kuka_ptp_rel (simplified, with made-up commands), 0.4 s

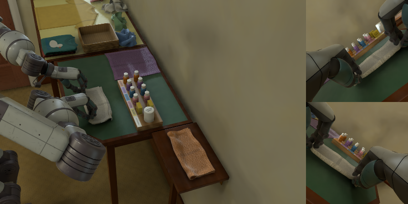R joints 86 37 -117 134 -13 -94 103, 496 -25 45, 39 0 -92, 91 14 38, 0, tips 22 48 154, 30 68 156, 6 65 154. L joints 32 57 -57 138 -20 -66 72, 495 158 43, 38 -1 -93, -92 14 -38, 0, tips 22 -47 154, 30 -68 156, 6 -65 155. Torso joints 489. Base. Camera 379 -1128 1134, 26 68 -68, 94 -33 3

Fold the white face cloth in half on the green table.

R: PTP_REL {A1 -0.25, A2 0.11, A3 0.09, A4 0.96, A5 4.08, A6 0.74, A7 0.49}
L: PTP_REL {A1 -0.01, A2 0.39, A3 -0.53, A4 0.92, A5 4.34, A6 -1.80, A7 -1.32}
